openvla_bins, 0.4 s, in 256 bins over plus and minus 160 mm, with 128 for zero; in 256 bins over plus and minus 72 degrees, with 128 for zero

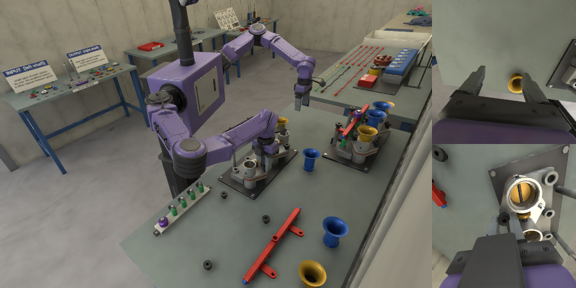R 199 86 989, 10 80 59, -68 -38 63, 25. L 456 -207 1295, 10 80 59, -67 49 -56, 78. Base. Camera 781, -10 -80 -59

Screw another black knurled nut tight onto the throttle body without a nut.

128 128 128 134 178 165 0 128 128 128 128 128 128 212 128 128 128
